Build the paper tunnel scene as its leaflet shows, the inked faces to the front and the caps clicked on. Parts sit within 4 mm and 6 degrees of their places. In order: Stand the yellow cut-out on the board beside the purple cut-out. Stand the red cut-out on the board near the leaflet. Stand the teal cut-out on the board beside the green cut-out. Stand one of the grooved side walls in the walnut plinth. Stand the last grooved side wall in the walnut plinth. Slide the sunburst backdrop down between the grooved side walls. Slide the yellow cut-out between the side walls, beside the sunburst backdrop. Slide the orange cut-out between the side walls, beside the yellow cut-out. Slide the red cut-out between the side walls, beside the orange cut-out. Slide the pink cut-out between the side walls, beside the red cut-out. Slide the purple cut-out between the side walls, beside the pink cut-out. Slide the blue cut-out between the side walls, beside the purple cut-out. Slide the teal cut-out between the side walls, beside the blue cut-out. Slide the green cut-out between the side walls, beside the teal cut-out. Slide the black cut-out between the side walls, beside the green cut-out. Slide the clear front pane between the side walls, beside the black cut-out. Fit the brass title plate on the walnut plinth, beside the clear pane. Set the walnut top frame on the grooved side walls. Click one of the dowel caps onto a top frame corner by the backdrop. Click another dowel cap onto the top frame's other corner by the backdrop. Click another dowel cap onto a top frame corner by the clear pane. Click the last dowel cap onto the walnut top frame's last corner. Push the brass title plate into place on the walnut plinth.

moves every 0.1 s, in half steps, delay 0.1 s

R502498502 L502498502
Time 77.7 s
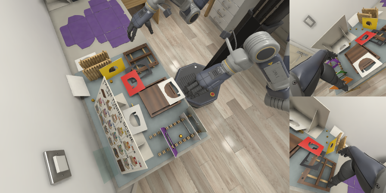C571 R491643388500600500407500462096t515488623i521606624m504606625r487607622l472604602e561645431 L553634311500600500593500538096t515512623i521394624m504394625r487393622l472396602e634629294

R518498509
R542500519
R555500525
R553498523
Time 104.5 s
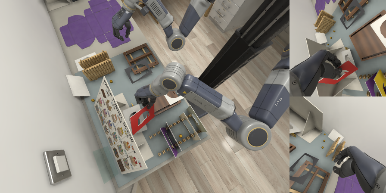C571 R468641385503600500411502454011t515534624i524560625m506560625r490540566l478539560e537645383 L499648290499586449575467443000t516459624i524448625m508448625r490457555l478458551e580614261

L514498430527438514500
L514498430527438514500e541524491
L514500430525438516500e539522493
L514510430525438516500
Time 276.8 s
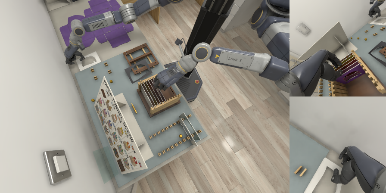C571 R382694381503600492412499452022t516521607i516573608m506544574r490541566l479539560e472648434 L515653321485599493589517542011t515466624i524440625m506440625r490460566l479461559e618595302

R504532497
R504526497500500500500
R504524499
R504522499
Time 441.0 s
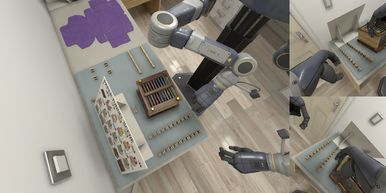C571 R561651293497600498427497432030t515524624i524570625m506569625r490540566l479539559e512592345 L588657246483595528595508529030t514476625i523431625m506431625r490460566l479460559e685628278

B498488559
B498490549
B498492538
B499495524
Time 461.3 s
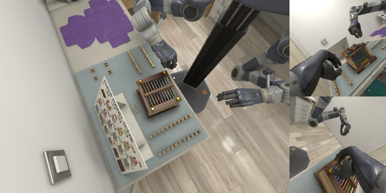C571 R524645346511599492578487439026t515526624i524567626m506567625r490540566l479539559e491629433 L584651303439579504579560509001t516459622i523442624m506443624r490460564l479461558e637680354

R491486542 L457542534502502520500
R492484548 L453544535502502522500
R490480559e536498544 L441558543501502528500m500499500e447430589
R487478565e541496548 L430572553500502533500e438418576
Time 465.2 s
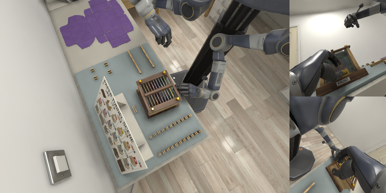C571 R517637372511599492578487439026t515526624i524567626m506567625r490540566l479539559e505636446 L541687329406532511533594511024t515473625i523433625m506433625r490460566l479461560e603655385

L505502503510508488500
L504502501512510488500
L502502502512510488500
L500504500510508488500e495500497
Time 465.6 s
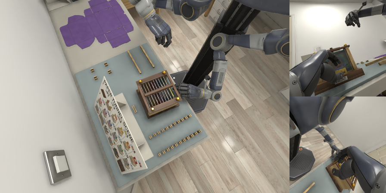C571 R517637372511599492578487439026t515526624i524567626m506567625r490540566l479539559e505636446 L541687330410540520543589516029t515475625i523431625m506431625r490460566l479461560e604655386

L496506499508506490500
L491508495505504495500
L489510496
L493506497
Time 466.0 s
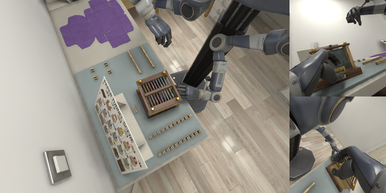C571 R517637372511599492578487439026t515526624i524567626m506567625r490540566l479539559e505636446 L540689330414543526549585519029t515475625i523431625m506431625r490460566l479461560e603655384

hold
L502498500
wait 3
L502502502
L502504502
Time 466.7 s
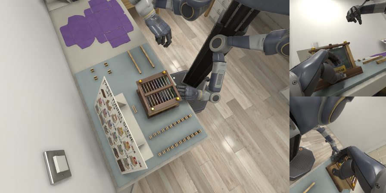C571 R517637372511599492578487439026t515526624i524567626m506567625r490540566l479539559e505636446 L539690330414543526549585519029t515475625i523431625m506431625r490460566l479461560e603656384

L502506500
L502506500
hold
hold
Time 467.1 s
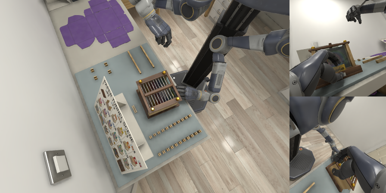C571 R517637372511599492578487439026t515526624i524567626m506567625r490540566l479539559e505636446 L539691330414544526549585519029t515475625i523431625m506431625r490460566l479461560e603657383

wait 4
L502500500
hold
hold
L502500502
hold
L502500502
L502500502
hold
hold
L504500501
L507500503
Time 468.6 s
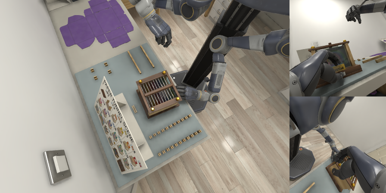C571 R517637372511599492578487439026t515526624i524567626m506567625r490540566l479539559e505636446 L539691330414543526549585519030t515475625i523431625m506430626r490460566l479461560e603657383

L507500503m500501499
hold
L504500501
hold
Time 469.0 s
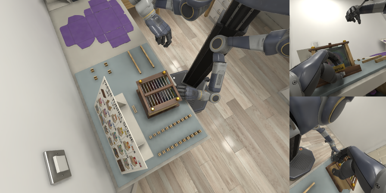C571 R517637372511599492578487439026t515526624i524567626m506567625r490540566l479539559e505636446 L540691330414543526549585519030t515475625i523431625m506430625r490460566l479461560e604657383

hold
hold
L502494500
L504490501
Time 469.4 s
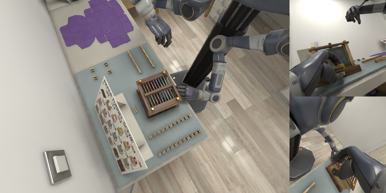C571 R517637372511599492578487439026t515526624i524567626m506567625r490540566l479539559e505636446 L540691330414543526549585519030t515476625i523431625m506430625r490460566l479461560e604657383

L511486504m500501500
L520484509m500500501
L530480511
L538474507
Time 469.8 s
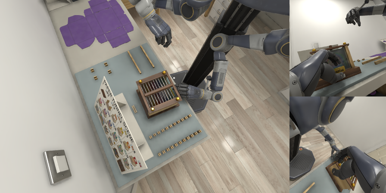C571 R517637372511599492578487439026t515526624i524567626m506567625r490540566l479539559e505636446 L543688331414544526549585519030t515476625i523431625m506431625r490460566l479461560e604655385

L542462486
L547452465e511516492
L548446449e523532482
L549442443e540546473
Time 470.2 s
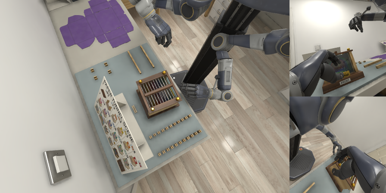C571 R517637372511599492578487439026t515526624i524567626m506567625r490540566l479539559e505636446 L552680327414544526549585519030t515476625i523431625m506431626r490460566l479461560e606656386

L550440440e538548465
L547442443e543550458
L539452455e538540461
L527466469
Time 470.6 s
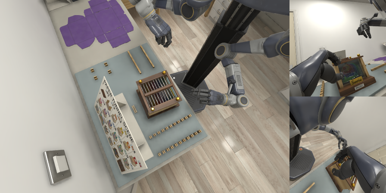C571 R518637372511599492578487439026t515526624i524567626m506567625r490540566l479539559e505636446 L562667314414544526549585518030t515476625i523431625m506431626r490460566l479461560e615666379

L515482483
hold
hold
hold
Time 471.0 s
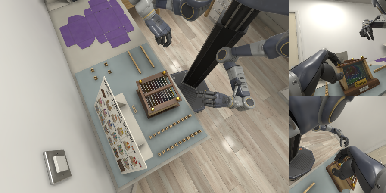C571 R517637372511599492578487439026t515526624i524567626m506567625r490540566l479539559e505636446 L564664311414544526549585519030t515476625i523431625m506431626r490460566l479461560e618670374

hold
hold
hold
hold
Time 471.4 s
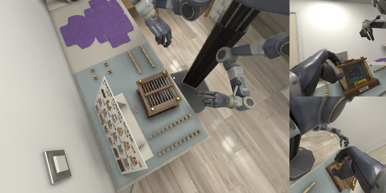C571 R517637372511599492578487439026t515526624i524567626m506567625r490540566l479539559e505636446 L564664311414543526549585519030t515476625i523431625m506431626r490460566l479461560e618670374

hold
hold
hold
hold
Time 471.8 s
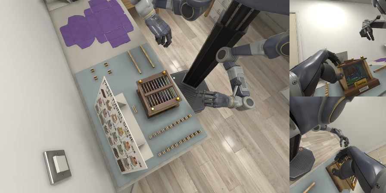C571 R517637372511599492578487439026t515526624i524567626m506567625r490540566l479539559e505636446 L564664311414544526549585519030t515476625i523431625m506431626r490460566l479461560e618670374

done
